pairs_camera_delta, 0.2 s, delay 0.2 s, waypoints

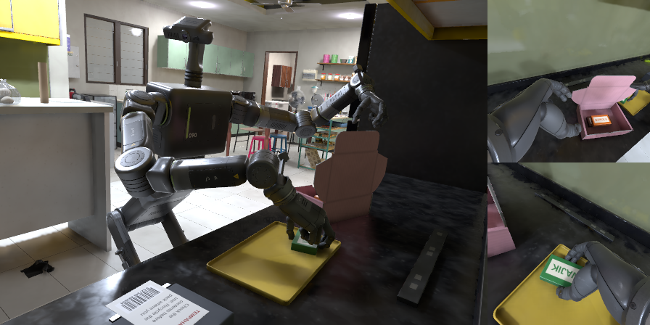R 156 185 800, 5 84 53, 93 15 -33, 59, tips 15 8 124, 24 82 125, 7 82 125, -10 41 66, -22 39 60. L 427 -143 1151, -54 79 -30, -70 -22 68, 60, tips 15 -9 124, 24 -84 126, 6 -84 125, -10 -40 66, -21 -39 60. Base. Camera 371, 8 -97 -23

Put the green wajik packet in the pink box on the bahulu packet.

R: position x=+0 y=+4 z=+1 rotation rx=+0.3 ry=+0.5 rz=+0.2 grip=-4 thumb thumb_x=+0 thumb_y=+5 thumb_z=+0 index index_x=-1 index_y=-4 index_z=+0 middle middle_x=-1 middle_y=-3 middle_z=+1 ring ring_x=+0 ring_y=+0 ring_z=+0 little little_x=+0 little_y=+0 little_z=+0 | L: position x=+0 y=+0 z=+0 rotation rx=-0.2 ry=-0.2 rz=+0.2 thumb thumb_x=+0 thumb_y=+0 thumb_z=+0 index index_x=+0 index_y=+0 index_z=+0 middle middle_x=+0 middle_y=+0 middle_z=+0 ring ring_x=+0 ring_y=+0 ring_z=+0 little little_x=+1 little_y=+0 little_z=+0 | base forward=+0 left=+0 turn_left=+0.0
